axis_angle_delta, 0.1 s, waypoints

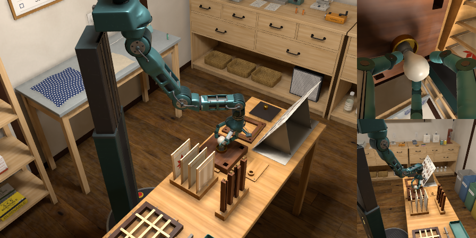R 438 8 104, -53 -16 -83, -78 -30 55, 53, tips 0 -35 152, 30 17 153, -30 18 152. Base. Camera 342 -1400 1407, -6 77 -63, 100 4 -5

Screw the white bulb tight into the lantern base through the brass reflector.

position: 0.0 0.0 0.0; rotation: 0.00 0.00 1.00 19.0; gripper: 5.3; thumb: 0.0 0.0 0.0; index: 0.0 0.0 0.0; middle: -0.1 0.0 0.1
base: 0.0 0.0 0.1
